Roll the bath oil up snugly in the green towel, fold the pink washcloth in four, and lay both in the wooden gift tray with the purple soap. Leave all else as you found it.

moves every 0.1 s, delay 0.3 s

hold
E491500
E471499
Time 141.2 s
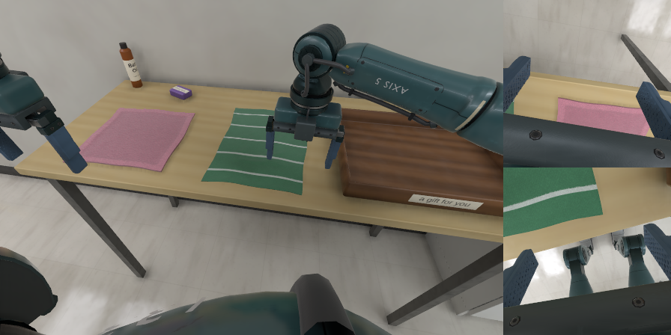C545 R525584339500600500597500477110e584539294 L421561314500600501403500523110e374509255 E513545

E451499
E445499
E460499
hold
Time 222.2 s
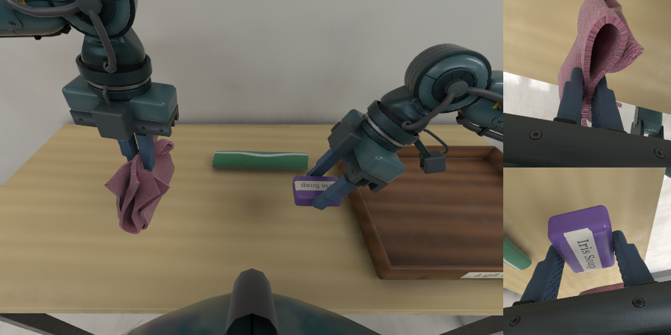C545 R526575312453588501497499400050e616545282 L459562314486599502599514498010e393509287 E500545

B501459500
B500458500
B500459500
B500459500
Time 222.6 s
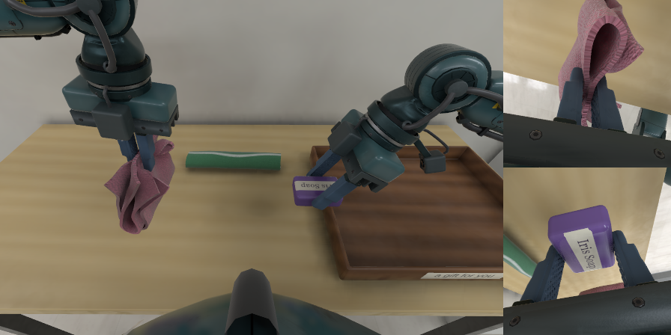C545 R526575312453588501497499400050e616545282 L459562314486599502599514498010e393509287 E500545

B501460500
B501461501
B500461501
B500462500
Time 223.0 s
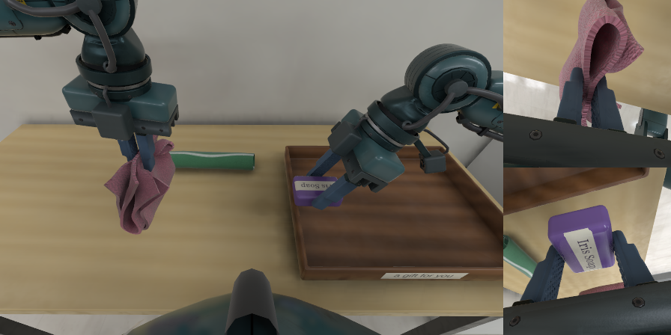C545 R526575312453588501497500400050e616545282 L459562314486599502599514498010e393509287 E500545

B500462500
B501463500
B501464500
B500465500
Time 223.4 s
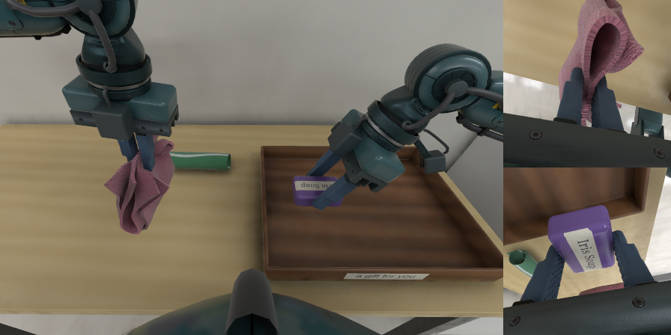C545 R526575312453588501497500400050e616545282 L459562314486599502599514498010e393510288 E500545

B500466500
B500467500
B500468500
B500469500
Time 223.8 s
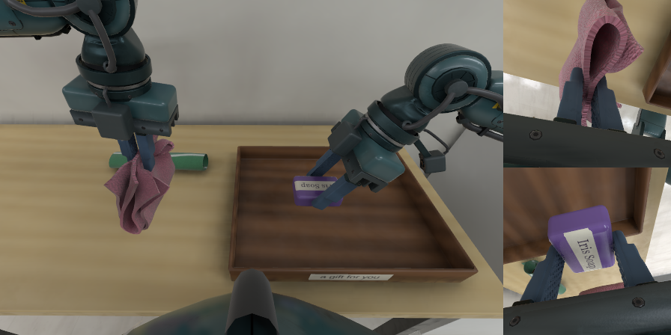C545 R526575312453588501497499400050e618545282 L459562314486599502599514498010e395509287 E500545

B501471500
B501472500
B500473500
B500474500
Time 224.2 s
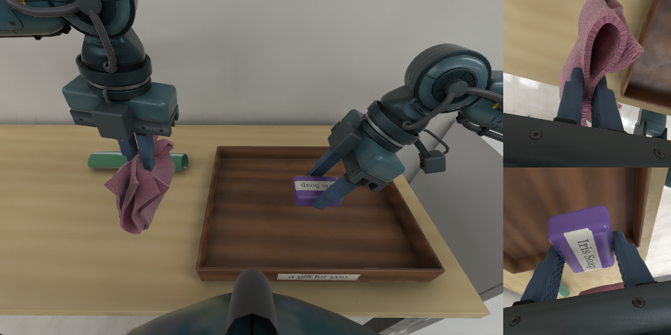C545 R526575312453588501497500400050e618545282 L459562314486599502599514498010e395509287 E500545

B500476500
B500478501
B500479501
B501480500
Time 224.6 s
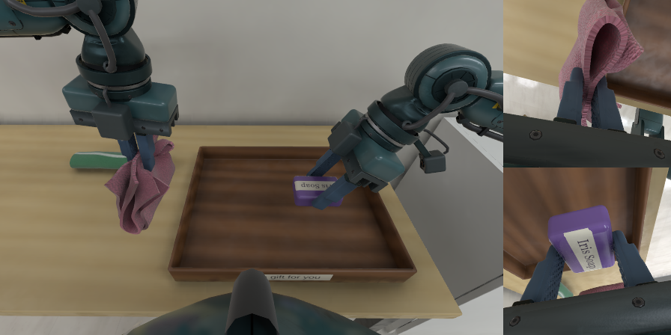C545 R526575312453588501497500400050e617545282 L459562314486599502599514498010e394510288 E500545

B501482500
B500484500
B500485500
B500487500
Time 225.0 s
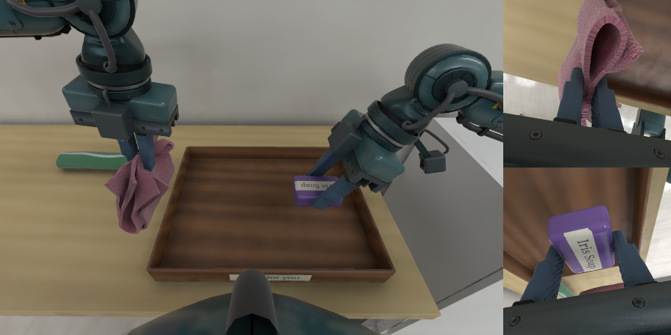C545 R526575312453588501497500400050e617545282 L459562314486599502599514498010e394510287 E500545

B500488500
B500490500
B500492500
B500494500
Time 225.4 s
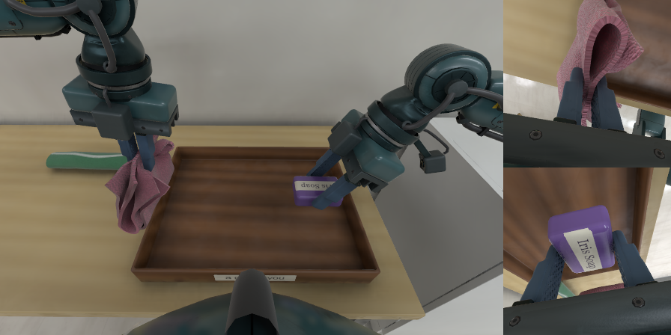C545 R526575312453588501497499400050e618545282 L459562314486599502599514498010e394509287 E500545

L500500500 B500495500
hold
B500499500
hold
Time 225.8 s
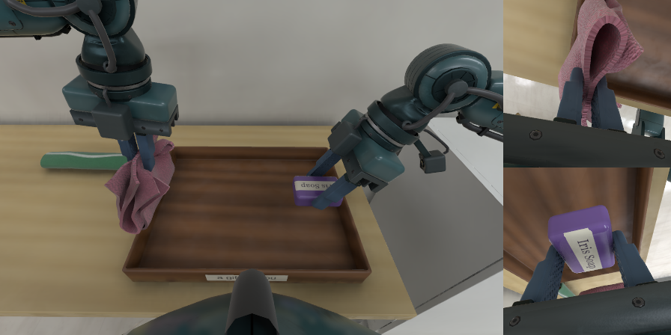C545 R526575312453588501497500400050e618545282 L459562314486599502599514498010e395509287 E500545

hold
hold
hold
hold
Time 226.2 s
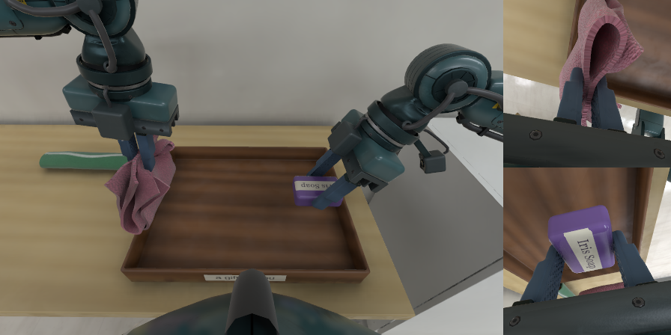C545 R526575312453588501497500400050e618545282 L459562314486599502599514498010e395509288 E500545

hold
hold
hold
hold
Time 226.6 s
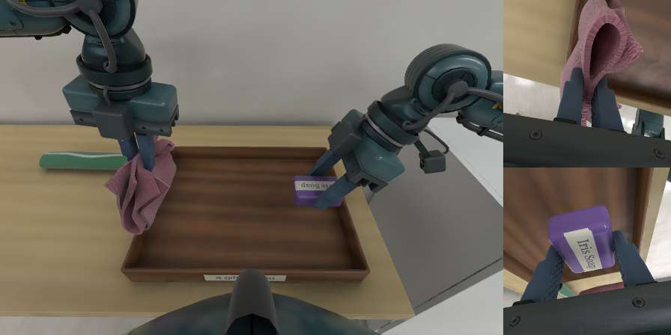C545 R526575312453588501497500400050e618545282 L459562314486599502599514498010e395509287 E500545

hold
hold
hold
hold
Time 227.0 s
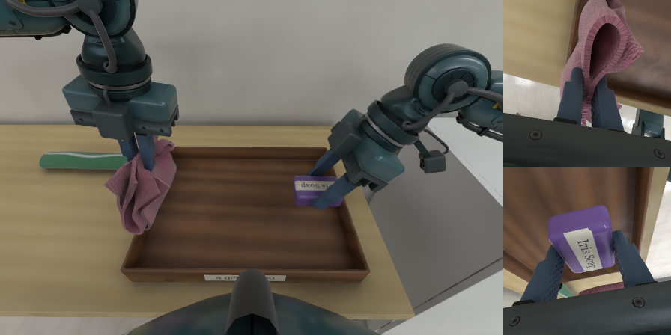C545 R526575312453588501497500400050e618545282 L459562314486599502599514498010e395509287 E500545

hold
hold
hold
hold
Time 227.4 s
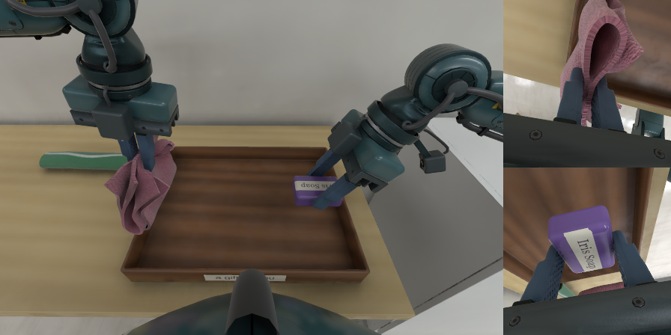C545 R526575312453588501497500400050e618545282 L459562314486599502599514498010e395509287 E500545

R503518501
R506536502500499500500
R508544502
R508543502501499500500
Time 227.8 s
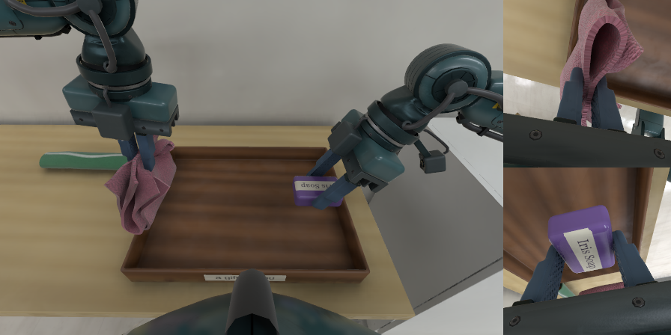C545 R526575312453588501497500400050e618545282 L459562314486599502599514498010e395509287 E500545

R508541502
R507538502
R504531501
R501522500
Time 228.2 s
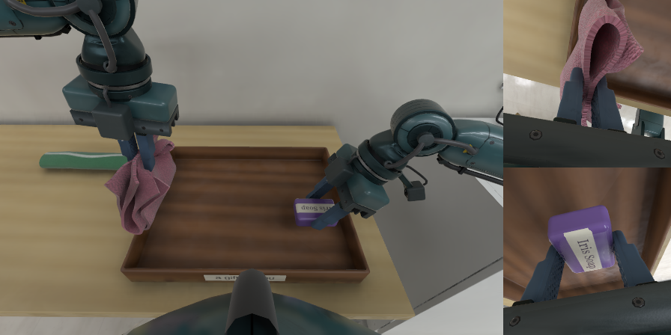C545 R529594313453588500499500400050e621552277 L459562314486599502599514498010e395509288 E500545

R500511500
R500504500500500500516 L501502500500500501500
L503514500500500510500
R500497500 L506527500500500519500
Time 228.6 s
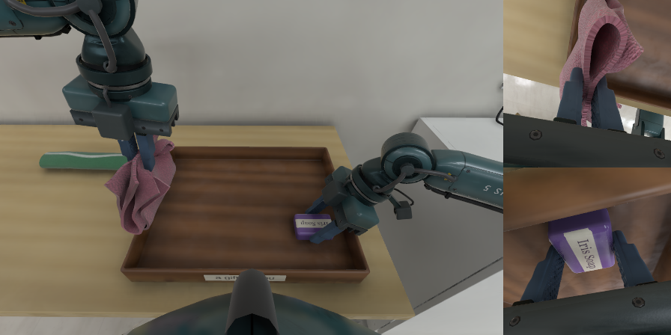C545 R531606313453588500499500400050e621557275 L459562314486599502599514498010e395509287 E500545

R501482500 L509532500500499523500e549494528
R501466500 L509531500500499523500e557491525
R501458500 L511530500500499521500e557496522
R504459501500499499540 L517529500500499517500e554505520
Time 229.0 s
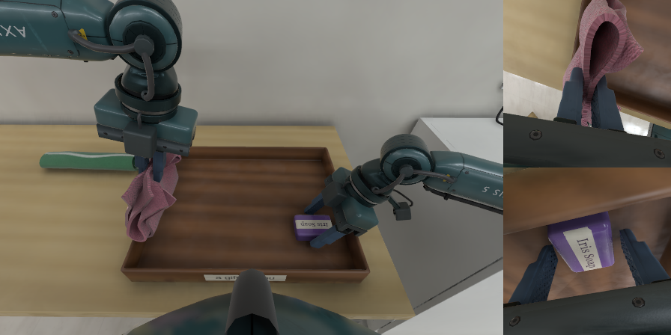C545 R531606313453588501499500400066e621557275 L460568314473596502596527498010e403509293 E500545

R514463503499499496540 L526527500500500510500
R524466505500500492540 L533524500
R535470506500500489535e505479496 L536522500
R543474508500500487500 L537521500
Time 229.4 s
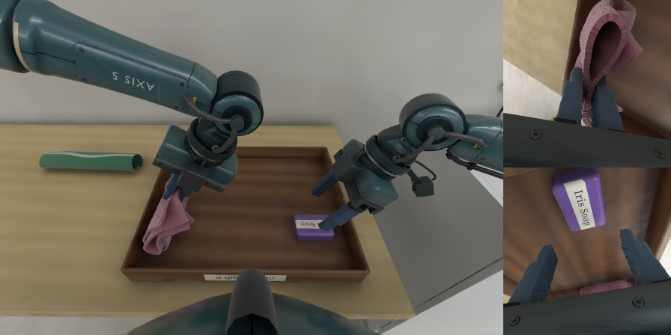C545 R532590313454589501499500400066e622551276 L466581314445584500584555500010e426508303 E500545

R546475509500500486500 L537521500
R547475509500500486500 L536521500
R547475508499500486500 L533520500
R546474508499500485500 L530518500
